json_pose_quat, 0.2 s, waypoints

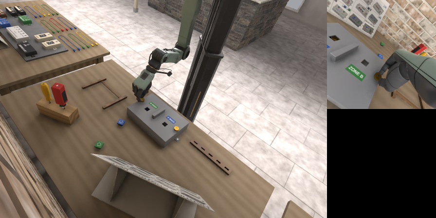R 304 357 80, 6 5 -100, 64 77 8, 1, tips 12 43 146, 21 72 149, 8 54 76, -13 51 67. Base. Camera 318 1163 835, -14 -69 -71, -99 2 17
{"arm": {"position": [0.304, 0.357, 0.080], "rotation": [0.017, 0.339, 0.940, 0.035], "gripper": 0.001, "thumb": [0.012, 0.043, 0.146], "index": [0.021, 0.072, 0.149], "middle": [0.008, 0.054, 0.076], "ring": [-0.013, 0.051, 0.067]}, "base": [0.000, 0.000, 0.000]}

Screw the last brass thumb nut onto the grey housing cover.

{"arm": {"rotation": [0.012, 0.338, 0.941, 0.036], "gripper": 0.000, "thumb": [0.022, 0.068, 0.136], "index": [0.027, 0.044, 0.137], "middle": [0.008, 0.053, 0.076], "ring": [-0.013, 0.051, 0.068]}, "base": [0.000, 0.000, -0.001]}
